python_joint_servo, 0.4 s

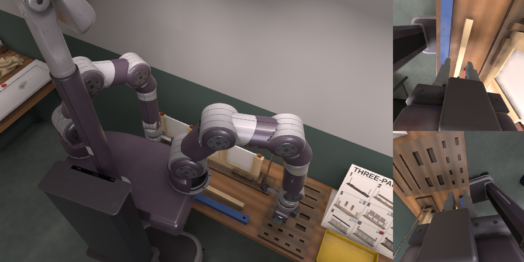R joints 76 31 53 88 4 9 20, 142 -498 171, 1 1 -100, -99 17 -1, 21. L joints -31 29 69 83 43 -1 68, 280 57 122, -1 1 -100, 98 -17 -1, 39. Torso joints 893. Base. Camera -400 -393 1276, 58 22 -78, 34 -94 -2
right.servo_j([1.321, 0.534, 0.919, 1.530, 0.074, 0.164, 0.348])
right.gripper.move(0.021)
left.servo_j([-0.544, 0.508, 1.208, 1.448, 0.749, -0.012, 1.193])
left.gripper.move(0.039)
torso.move(0.893)
base.move(0.000, 0.000, 0.000)

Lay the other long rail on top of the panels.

right.servo_j([1.458, 0.664, 0.871, 1.397, 0.005, 0.206, 0.279])
left.servo_j([-0.882, 0.922, 0.590, 1.639, 0.938, 0.001, 1.341])
torso.move(0.895)
